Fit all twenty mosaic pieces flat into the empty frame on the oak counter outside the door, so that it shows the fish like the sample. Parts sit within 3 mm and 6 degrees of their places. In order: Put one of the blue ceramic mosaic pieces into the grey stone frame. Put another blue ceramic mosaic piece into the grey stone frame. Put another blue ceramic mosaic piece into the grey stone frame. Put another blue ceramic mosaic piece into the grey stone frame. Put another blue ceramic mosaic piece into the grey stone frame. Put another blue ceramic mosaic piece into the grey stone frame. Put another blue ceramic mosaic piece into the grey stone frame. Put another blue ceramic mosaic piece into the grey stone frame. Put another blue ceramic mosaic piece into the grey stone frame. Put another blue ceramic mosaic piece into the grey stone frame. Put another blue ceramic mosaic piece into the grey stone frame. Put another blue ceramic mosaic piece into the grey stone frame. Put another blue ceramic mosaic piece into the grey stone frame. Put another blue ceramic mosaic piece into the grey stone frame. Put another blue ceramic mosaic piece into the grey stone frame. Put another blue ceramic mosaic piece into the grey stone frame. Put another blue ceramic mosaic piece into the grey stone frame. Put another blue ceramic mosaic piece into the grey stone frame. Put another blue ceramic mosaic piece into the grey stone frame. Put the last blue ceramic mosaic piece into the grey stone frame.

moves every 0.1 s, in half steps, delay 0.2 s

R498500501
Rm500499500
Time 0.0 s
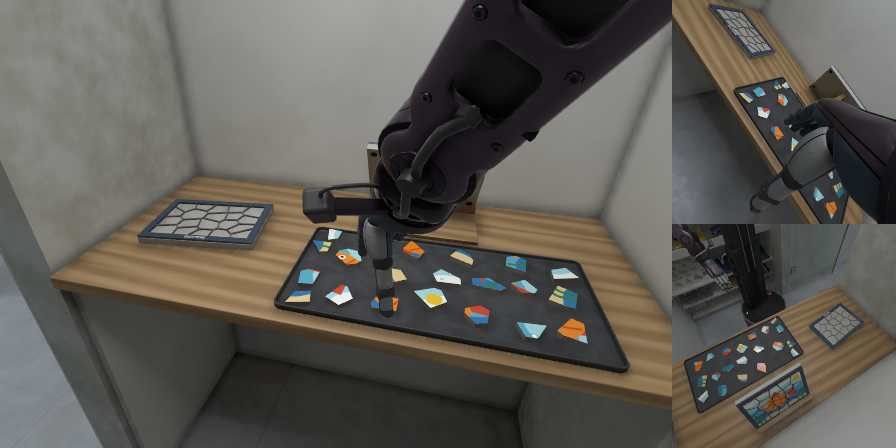C530 R511557332500600500489500599081t513490603i518589604m503590605r489590602l476588586e521464265

Ri498500500m500484499r500491501l500498501
Ri496500500m500463488r500464495l502480506
Ri496500500m501454468r502447472l505455497
Ri497500500m502466464r502458456l506449473
Rm501485474r502482464l503469461
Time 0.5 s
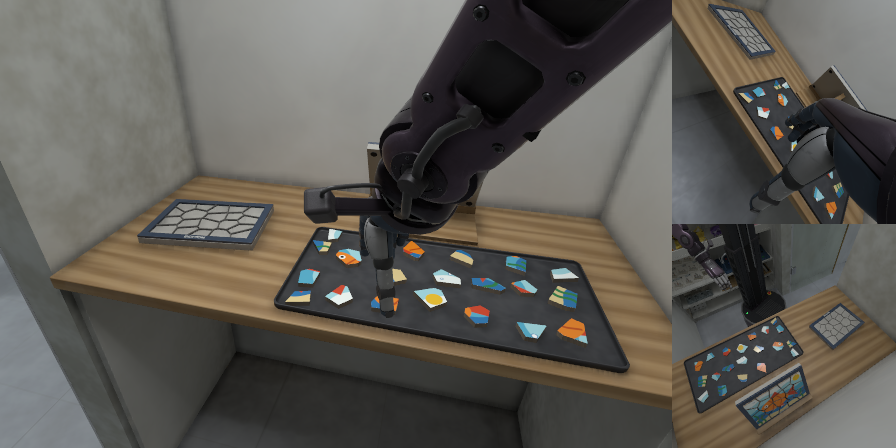C530 R512557332500600500489500599073t513490603i515589604m503560598r489564601l478574591e521464265

Rl501491472
Rm500499494l500501487
Rr500500496l501501495
Rl501500497 B503499499
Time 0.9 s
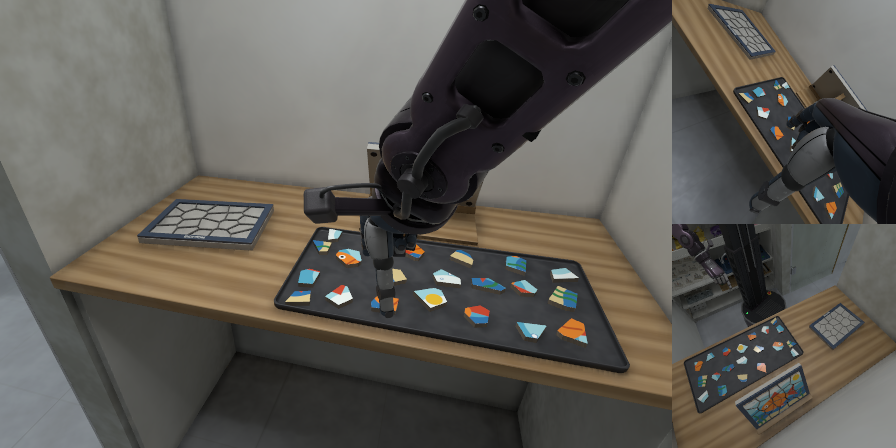C530 R512557332500600500489500599061t513489603i513589604m505537566r491533560l482532555e521464265

Rr500500498 B512498498
R497500502r500500499 B524496495
B536494493
B547492491
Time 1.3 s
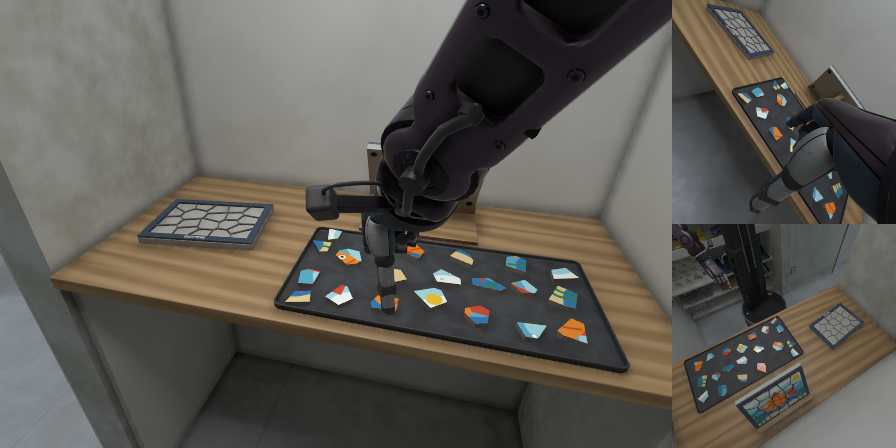C530 R512557333500600500489500599061t513489603i513589604m505536563r492533556l482533550e521464266

B555490489
B560489488
B565488487
B566488487
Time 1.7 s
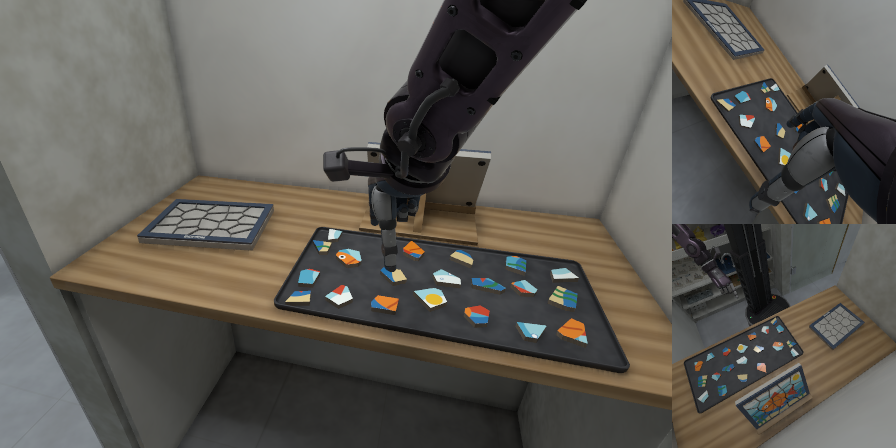C530 R516557352500600500492500600061t513489603i513589604m505536563r492533556l482533550e523464282

B564488487
B561489488
B555490489
B547492490
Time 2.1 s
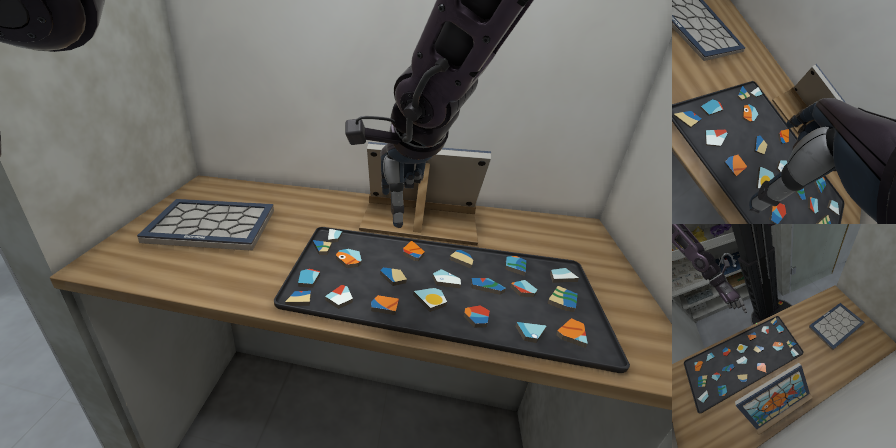C530 R521557376500600500496500600061t513489603i513589604m505536563r492533556l482533550e526464305

B538493492
B526496495
B513498498
hold
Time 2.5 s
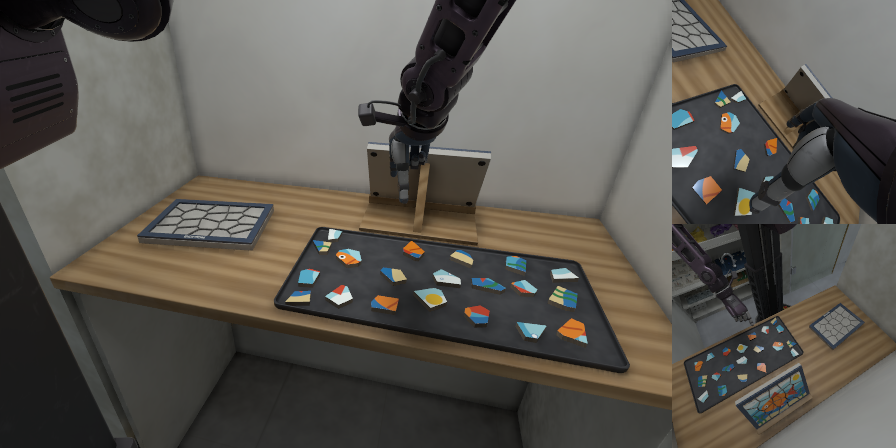C530 R526557391500600500498500600061t513489603i513589604m505536563r492533556l482533550e529464323

hold
hold
hold
hold
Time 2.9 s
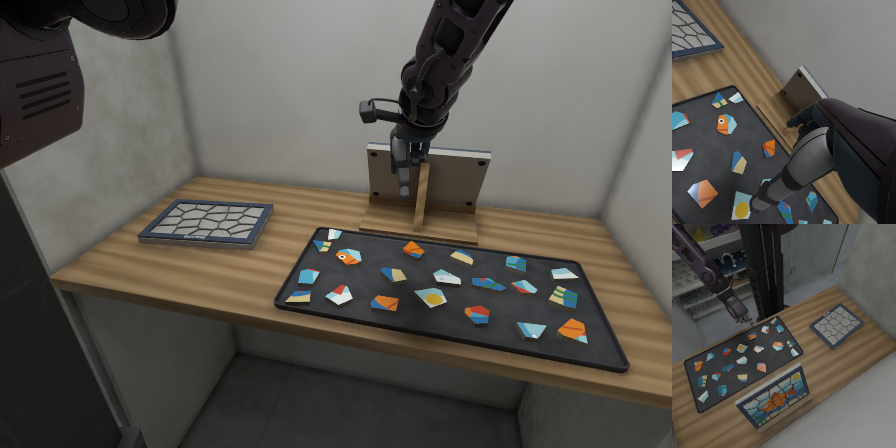C530 R526557393500600500498500600061t513489603i513589604m505536563r492533556l482533550e529464325

hold
hold
hold
hold
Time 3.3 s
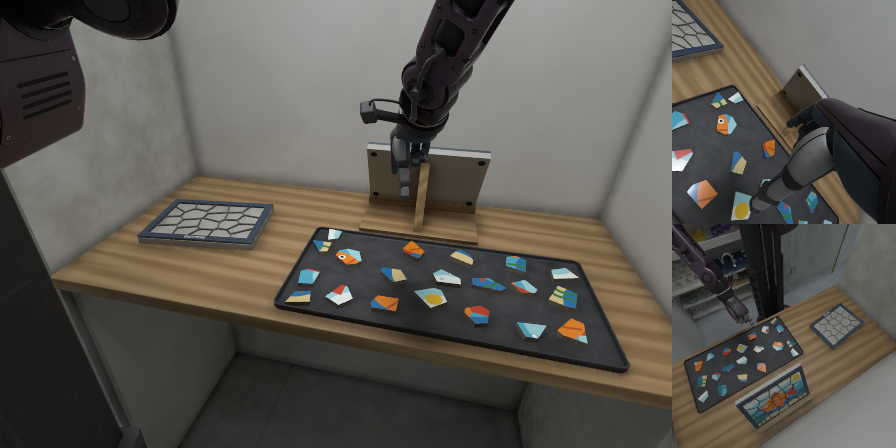C530 R526557393500600500498500600061t513489603i513589604m505536563r492533556l482533550e529464325

R497500503500502503500
R495498504500506506500
R492498506501512510500
R490496506501520517500
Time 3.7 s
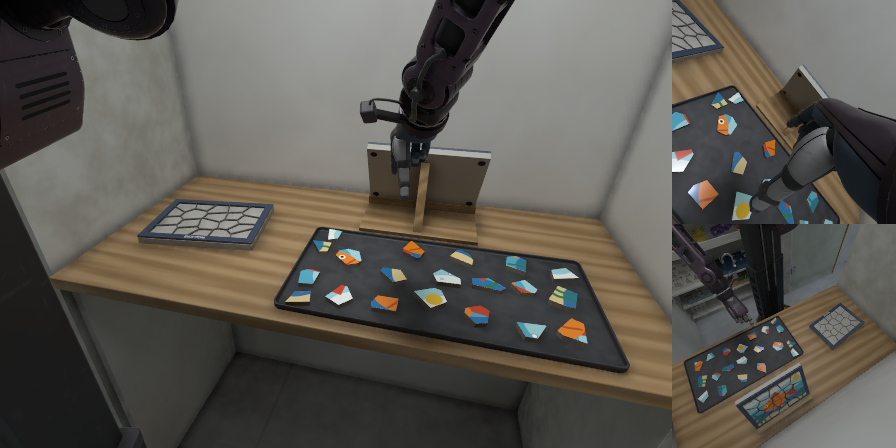C530 R526557393499600500499500600061t513489603i513589604m505536563r492533556l482533550e529464326

R486494509502526524500
R486490512500534531500
R483488517500540537500
R481486521501546541500
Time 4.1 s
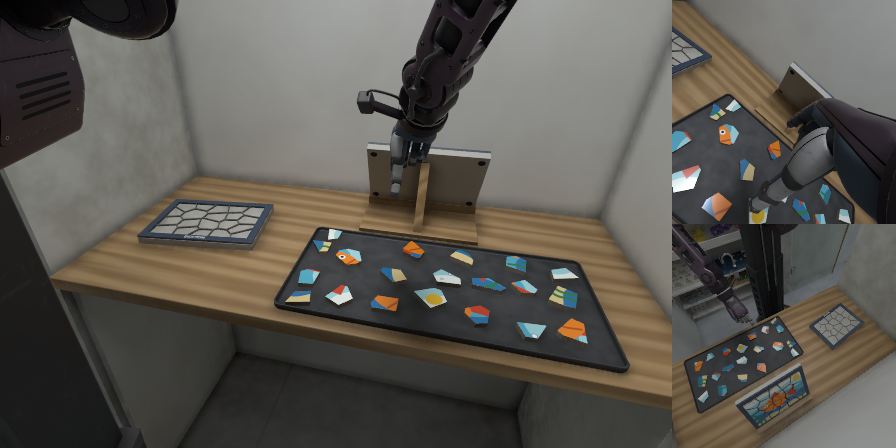C530 R524556395486599502514500599061t513489603i513589604m505536563r492533556l482533550e529464325

R482484525503550547500
R483480527503556553500e502506499
R487476532502564561500e501502502
R490472535502568564500e502504499
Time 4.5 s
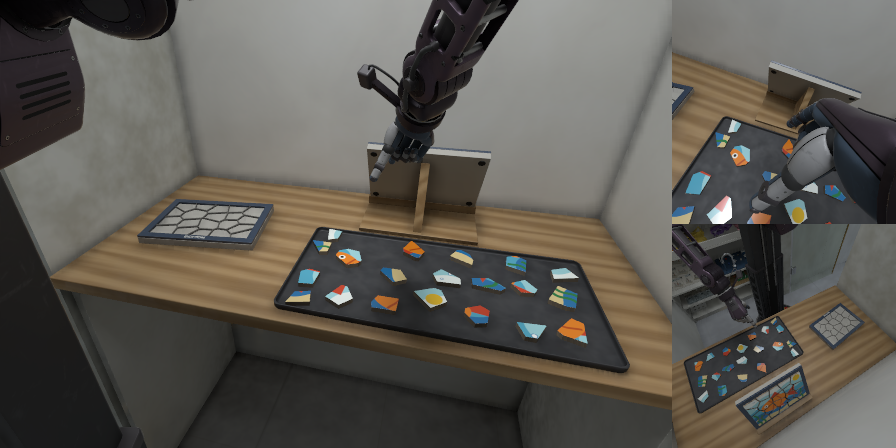C530 R521553399462592510540507591061t513489603i513589604m505536563r492533556l482533550e529464326

R495470538503572568500
R499468540502576574500
R508466540503578578500e500504503
R515466540503582581500
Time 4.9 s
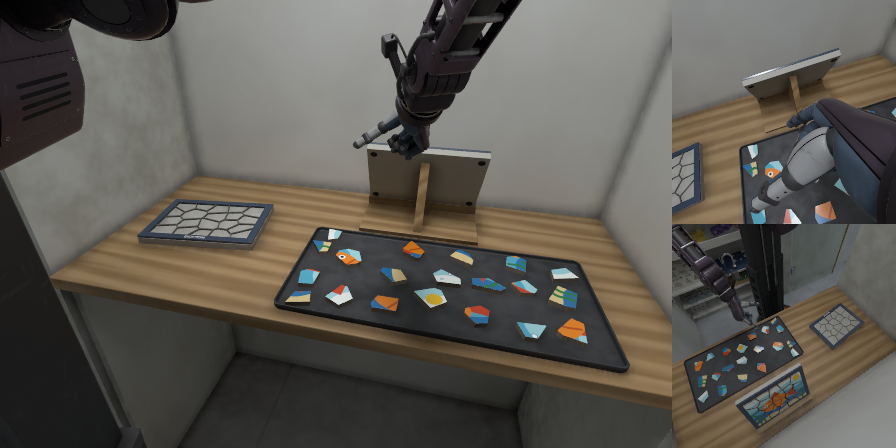C530 R518547406436569535569531565061t513489603i513589604m505536563r492533556l482533550e530466326

R522468539501584585500
R528470536502586590500
R534472531502586590500e503514497
R539478525502588592500
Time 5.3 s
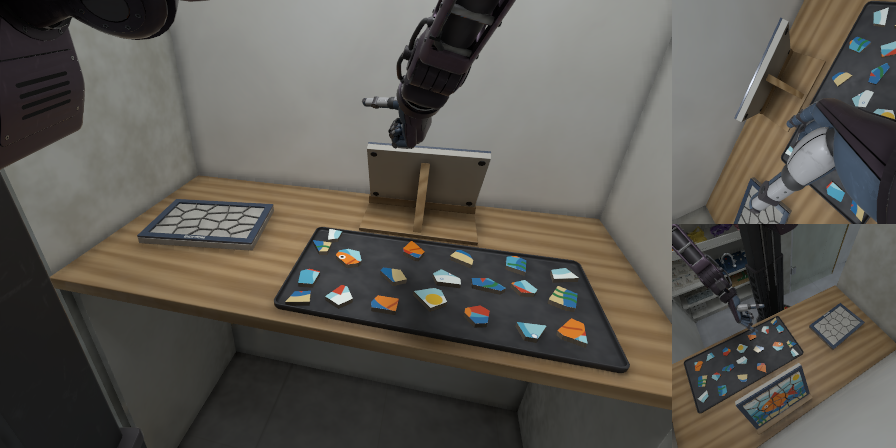C530 R522539415439530573566571526061t513489603i513589604m505536563r492533556l482533550e530465327

R541486518502588595500
R542492512503590597500
R541500505502588595500
R537508498500588597500e502506499
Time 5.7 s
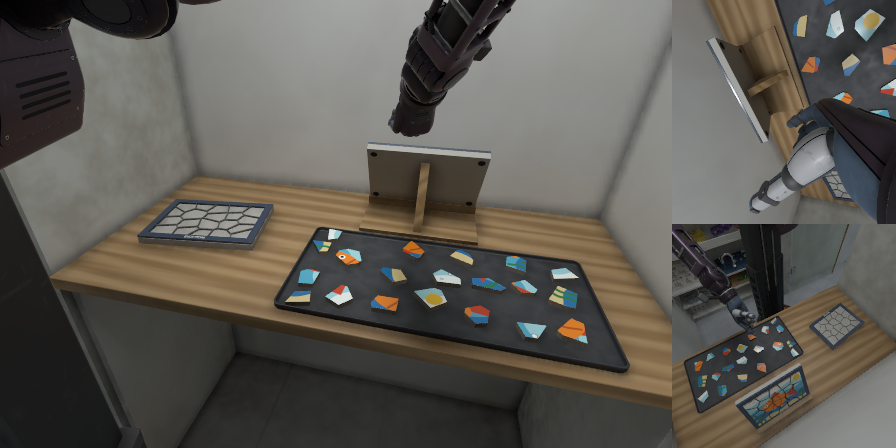C530 R532534421483502599516599500061t513489603i513589604m505536563r492533556l482533550e530467327

R532514491500588597500e502508499
R527520485502588595500e503512500
R522524479500586594500e502506499
R515528477499586592500e502504499
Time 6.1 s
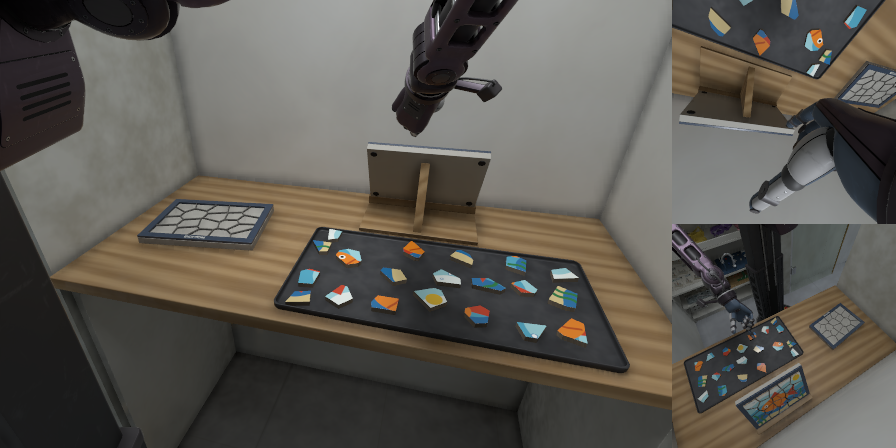C530 R542535420542511590452587512061t513489603i513589604m505536563r492533556l482533550e531468327

R505528475497584589500e501504502
R496528477497582586500
R488526479497576581500
R482522481498572575500
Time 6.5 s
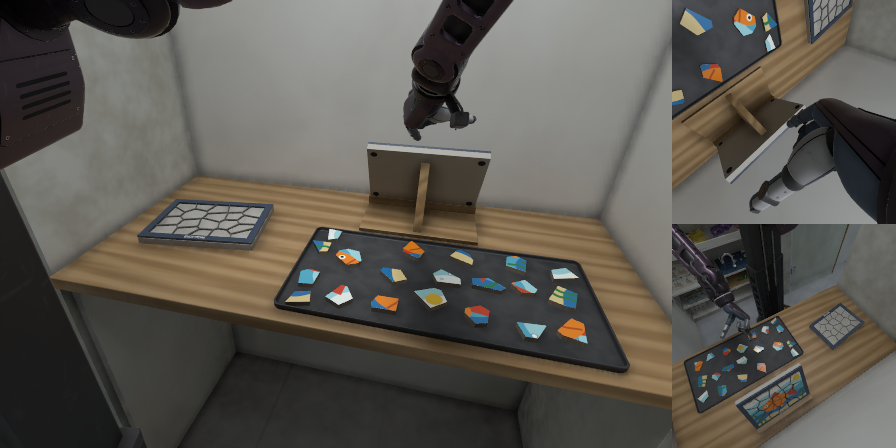C530 R546543414568554550427540556061t513489603i513589604m505536563r492533556l482533550e531470327

R477516482497566571500e500504500
R474512488496562566500
R472510492496556561500
R472506495497550555500
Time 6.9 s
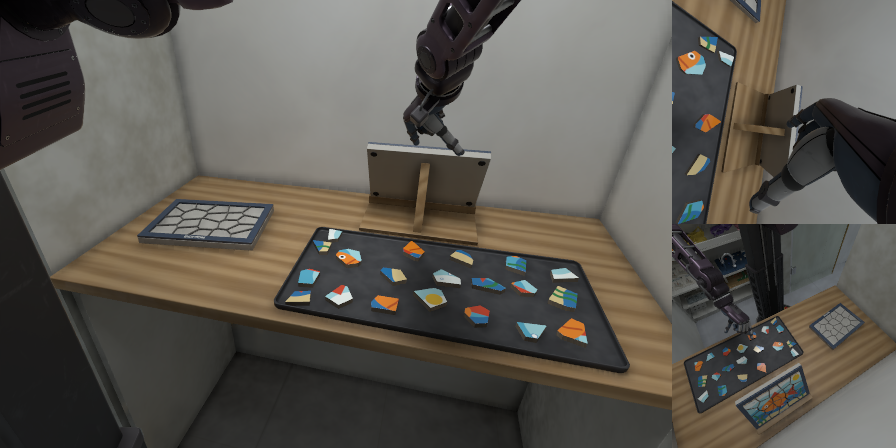C530 R542548409548586519451508587061t513489603i513589604m505536563r492533556l482533550e531470327

R475504498497544547500
R477500498497536539500
R479500500497530534500
R484498500498524525500
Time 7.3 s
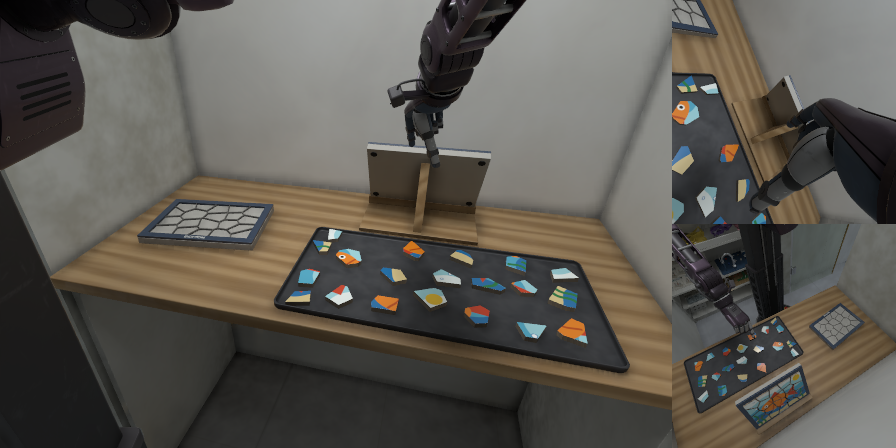C530 R537550407517598505482498598061t513489603i513589604m505536563r492533556l482533550e531470327

R486500502497518518500
R490500501499510511500
R493500501
hold
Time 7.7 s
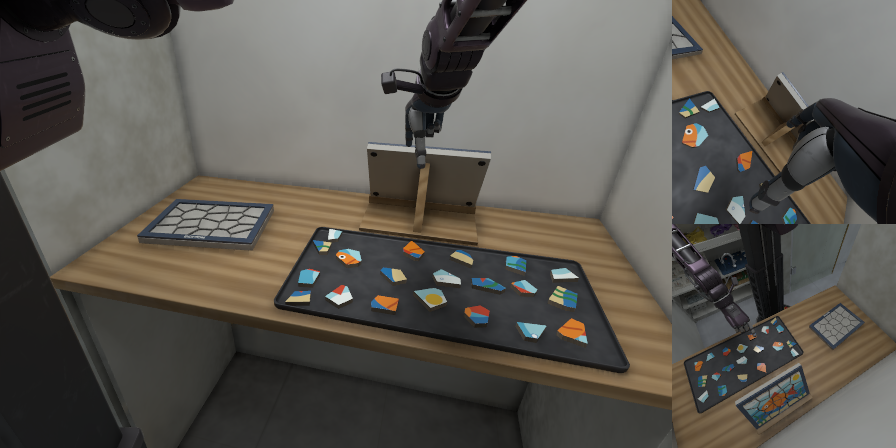C530 R534549407501600502498498600061t513489603i513589604m505536563r492533556l482533550e531470327

hold
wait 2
R494498502
hold
R494500502
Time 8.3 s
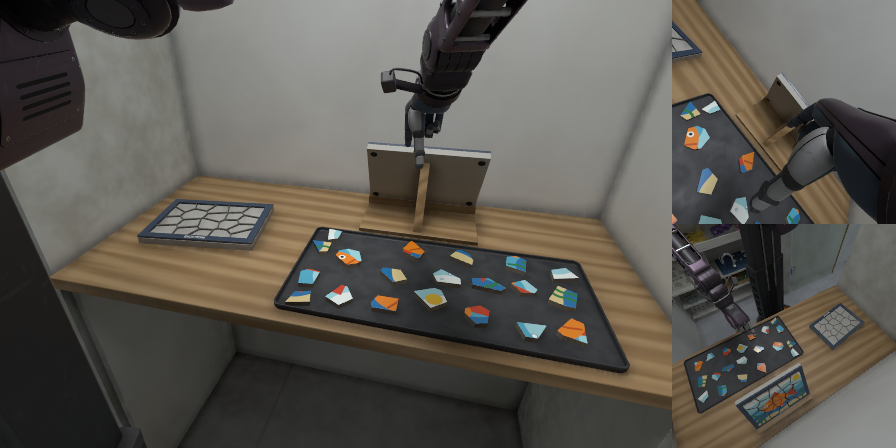C530 R533550407500600502498498600061t513489603i513589604m505536563r492533556l482533550e531471327

hold
R496500501
hold
R496502501
R496510501e502514499
R496522501e502526499
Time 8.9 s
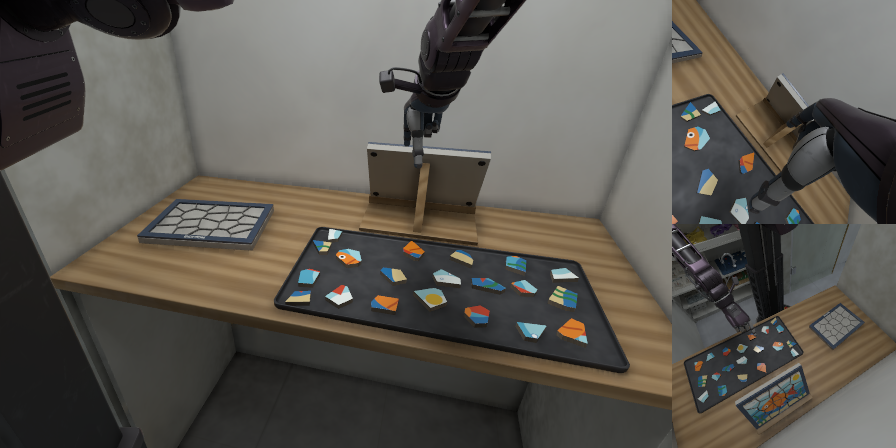C530 R533549407500600502498498600061t513489603i513589604m505536563r492533556l482533550e531470327

R498534501e500536500
R498546501e500544503
R497556500e501552504
R496554501e503552503
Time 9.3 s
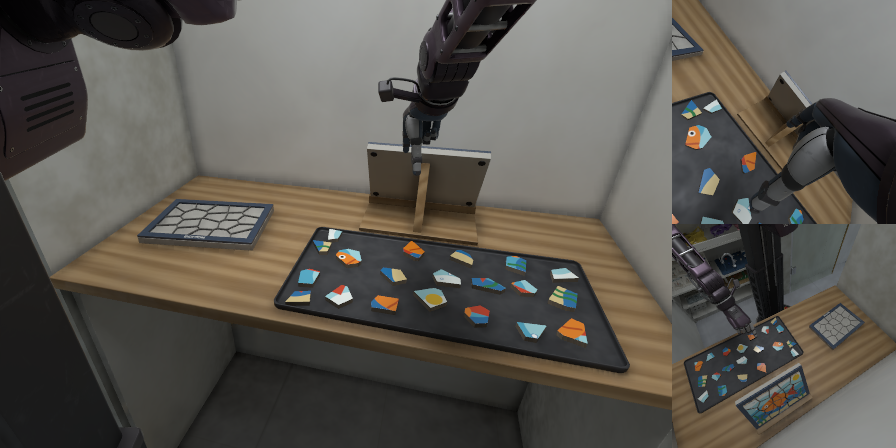C530 R533552407500600502498498600061t513489603i513589604m505536563r492533556l482533550e531475327

R496546501e503544503
R496536501e501536502
R496530501e500534500
R496532501e500536500
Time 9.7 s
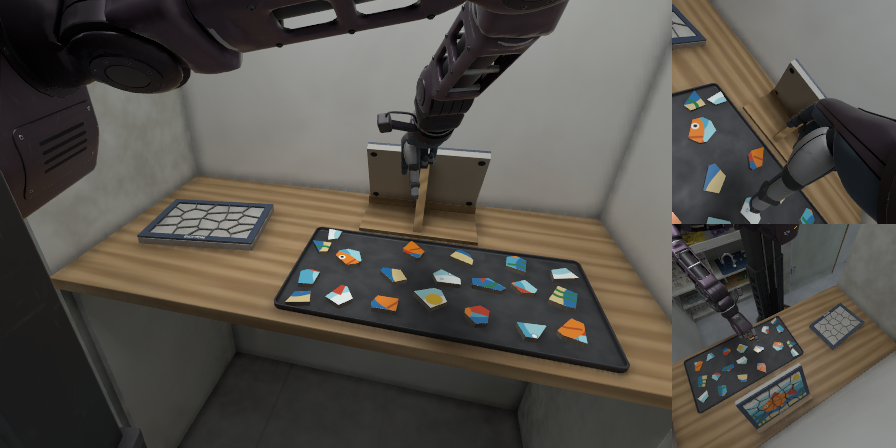C530 R533563407500600502498498600061t513489603i513589604m505536563r492533556l482533550e532484328

R496536501e498536501
R497540503e498542501
R498546501e500548500
R498546501e500548500
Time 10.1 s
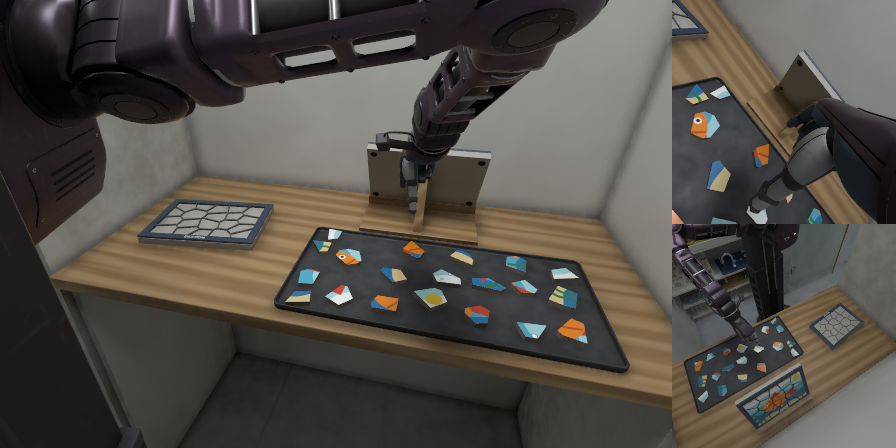C530 R533571407500600502498498600061t513489603i513589604m505536563r492533556l482533550e532491328

R497548500e500548500
R496546501e500550500
R496546501e500550500
R496542501e499548498
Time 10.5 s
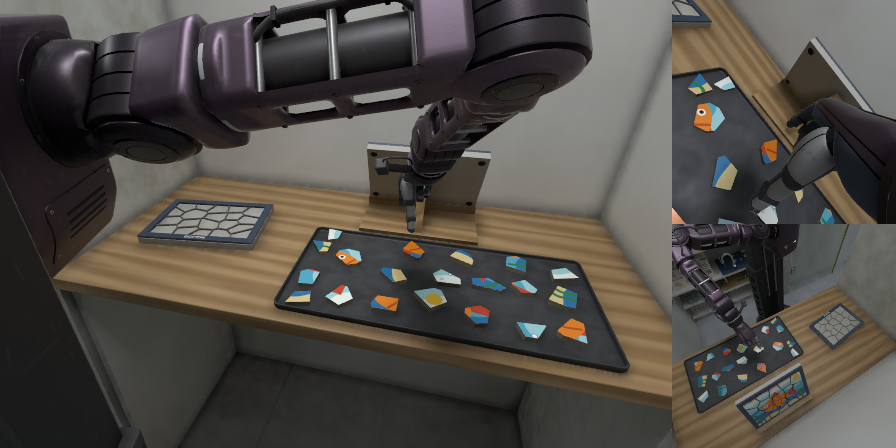C530 R533580407500600502498498600061t513489603i513589604m505536563r492533556l482533550e532501328

R497534500e499544496
R497520500e499530496
hold
hold
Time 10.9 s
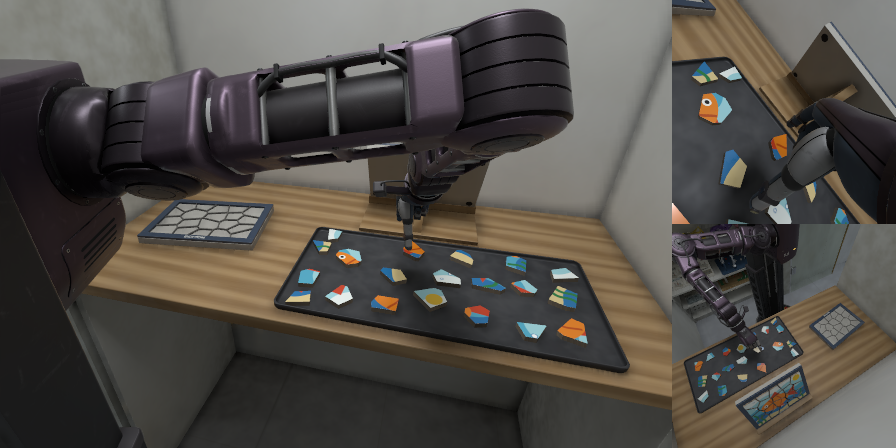C530 R533589407500600502498498600061t513489603i513589604m505536563r492533556l482533550e531510327

hold
hold
R505510512500486500500t500503501i500497501
R511518525500472500500t500512501i500489501
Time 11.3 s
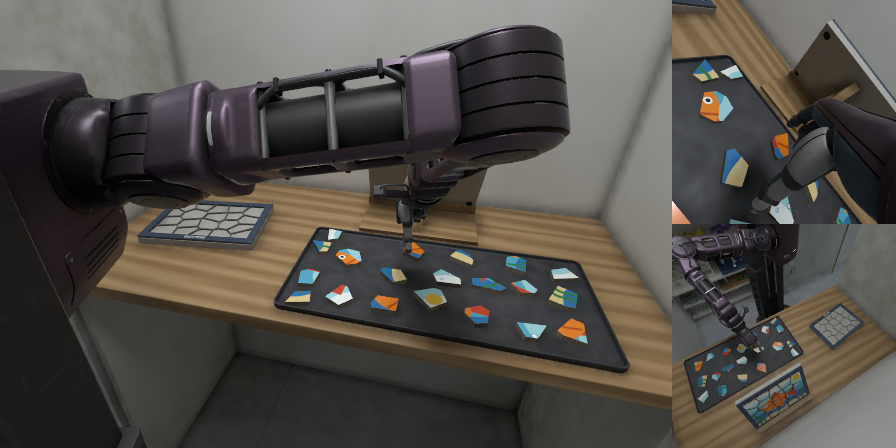C530 R533590407500600502498498600061t513489603i513589604m505536563r492533556l482533550e531511327

R519526541498452501500
R524530553498438501500t500505500
R526530562500428500500t500501500i500499500
R526528562502426499500t500502500i500499500
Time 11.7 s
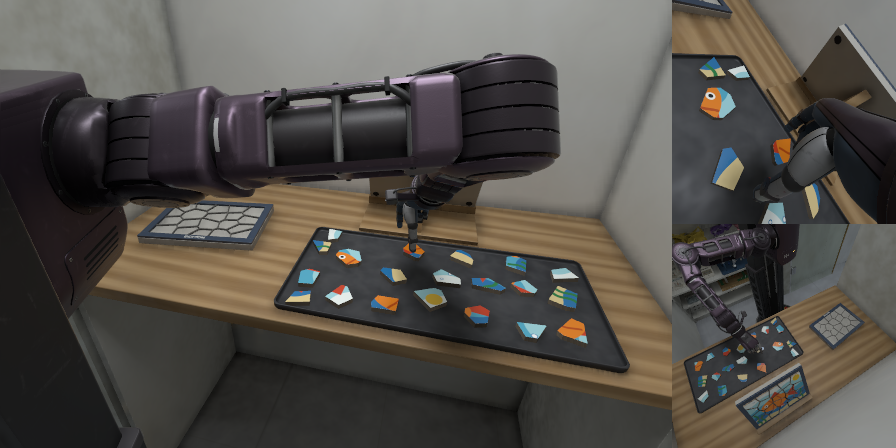C530 R535593411499600501481498598046t513499605i513579605m505536563r492533556l482533550e533518331

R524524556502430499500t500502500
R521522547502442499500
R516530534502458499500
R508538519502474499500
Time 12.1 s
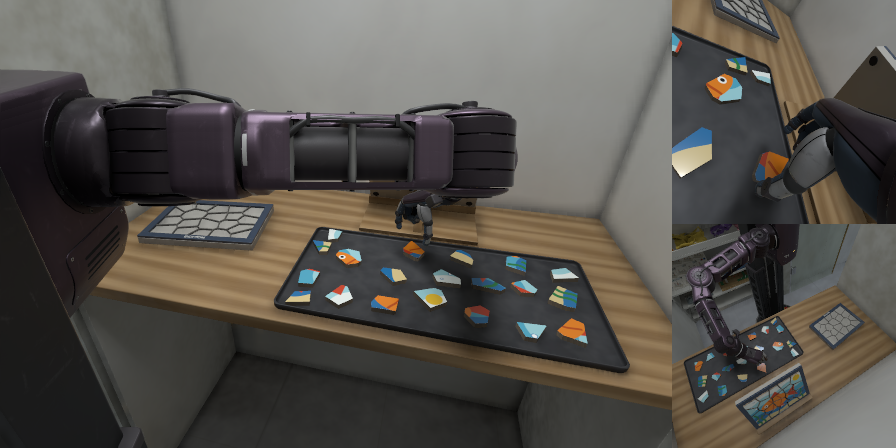C530 R541599423498600501437498577043t513501605i513577605m505536563r492533556l482533550e534530350

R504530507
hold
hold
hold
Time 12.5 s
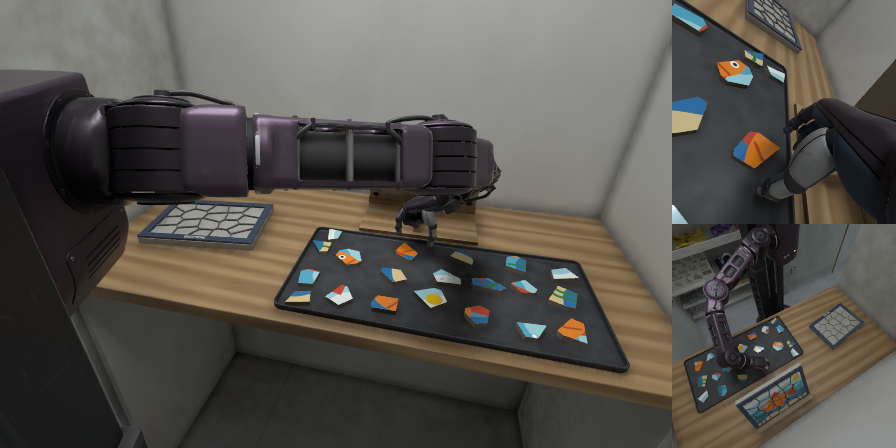C530 R543605428497600502422497562043t513502604i513577605m505536563r492533556l482533550e531537364

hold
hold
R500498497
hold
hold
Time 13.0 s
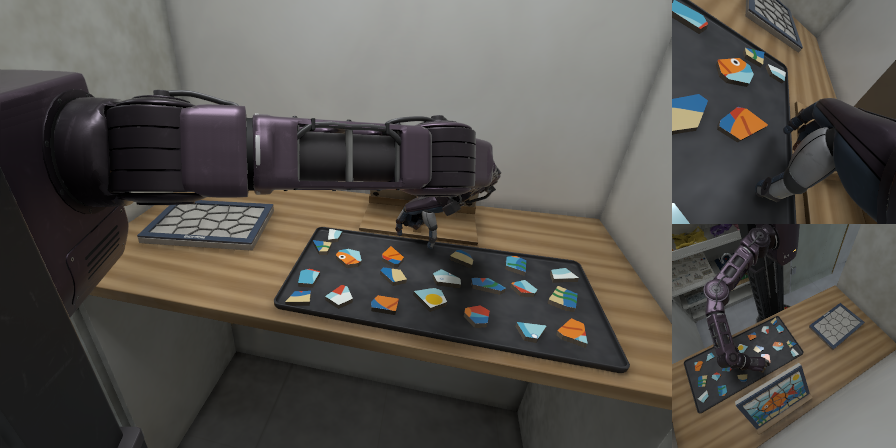C530 R543605428498600502422497563043t513502604i513577605m505536563r492533556l482533550e531537364

hold
R484494493500498500500
R469490485500496500500
R448492476500494500500
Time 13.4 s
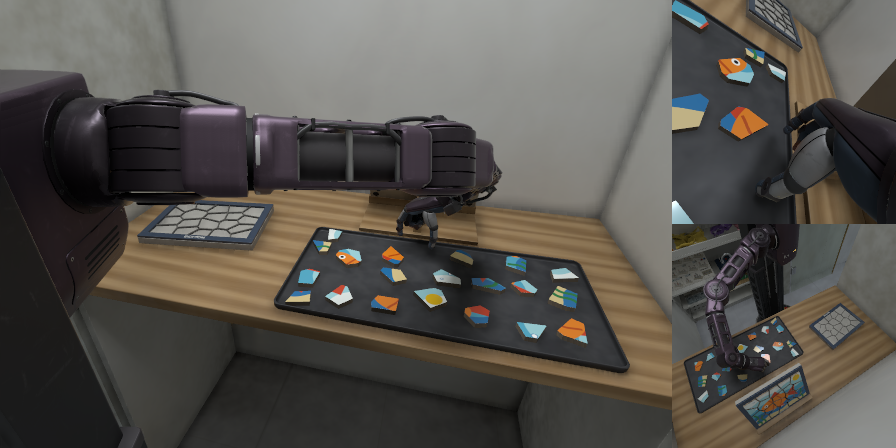C530 R544605428498600502422497563043t513502604i513577605m505536563r492533556l482533550e531537364

R437496469500492500500
R448502476500494500500
R470506486
R488506495
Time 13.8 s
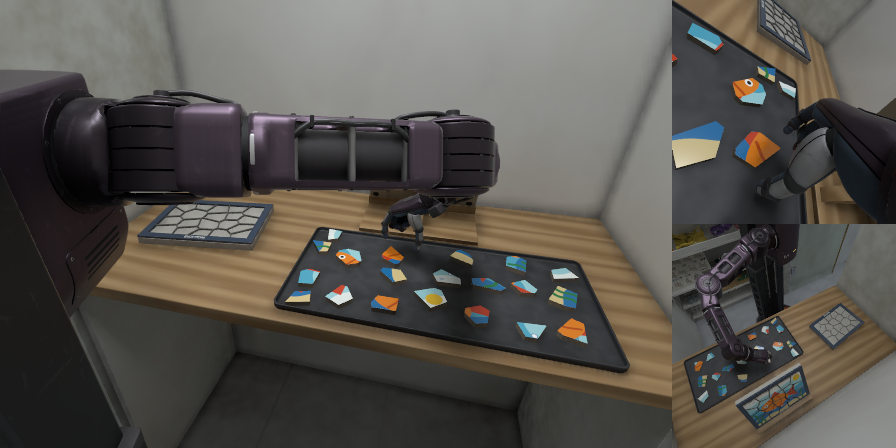C530 R534604423498600501419498559043t513502604i513577605m505536563r492533556l482533550e533534356

hold
R497498500
hold
R497498500
R497502500
R497506500
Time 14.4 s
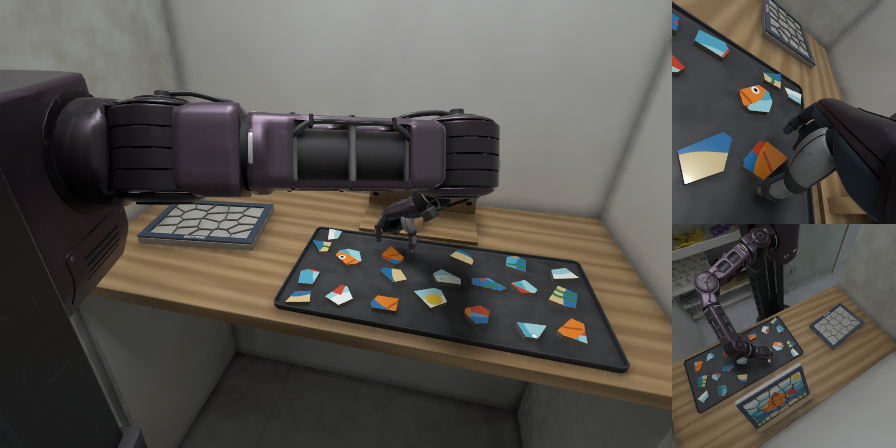C530 R531605422498600501419497559043t513502604i513577605m505536563r492533556l482533550e534533354

R497510500500498500500
R498512501
R498512501
R497512500
